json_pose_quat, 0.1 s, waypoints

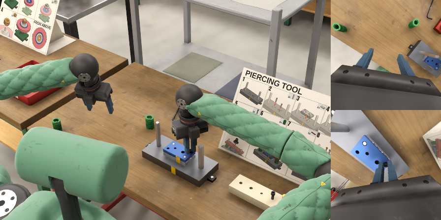R 675 73 72, -1 0 -100, 79 -61 0, 12. L 603 383 182, 29 8 -95, 26 -97 0, 68. Camera -406 -551 1149, 67 45 -59, 52 -85 -4
{"right": {"position": [0.675, 0.073, 0.072], "rotation": [0.001, 0.897, 0.443, -0.003], "gripper": 0.012}, "left": {"position": [0.603, 0.383, 0.182], "rotation": [0.021, -0.980, -0.129, -0.150], "gripper": 0.068}}

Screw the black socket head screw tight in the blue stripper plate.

{"right": {"position": [0.676, 0.074, 0.072], "rotation": [0.000, 1.000, 0.005, -0.001], "gripper": 0.000}, "left": {"rotation": [0.021, -0.980, -0.126, -0.150]}}
